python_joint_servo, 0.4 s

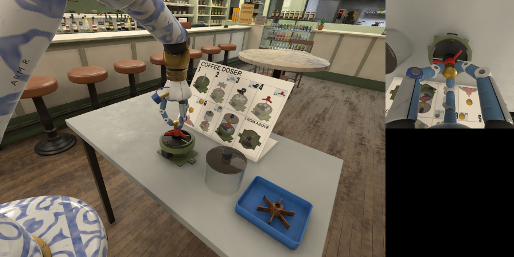R joints -5 33 22 88 -14 61 -47, 535 177 956, 1 -1 -100, 22 98 -1, 24, tips 0 -20 146, 17 9 146, -17 12 146. Torso joints 507. Base. Camera 220 -279 1280, 55 65 -53, 78 -62 4
arm.servo_j([-0.096, 0.575, 0.380, 1.538, -0.244, 1.069, -0.816])
arm.gripper.move(0.024)
arm.move_thumb(0.000, -0.020, 0.146)
arm.move_index(0.017, 0.009, 0.146)
arm.move_middle(-0.017, 0.012, 0.146)
torso.move(0.507)
base.move(0.000, 0.000, 0.000)

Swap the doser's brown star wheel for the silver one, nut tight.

arm.servo_j([-0.228, 0.549, 0.184, 1.542, -0.118, 1.051, -0.020])
arm.gripper.move(0.009)
arm.move_thumb(0.000, -0.005, 0.140)
arm.move_index(-0.002, 0.001, 0.136)
arm.move_middle(0.001, -0.003, 0.135)
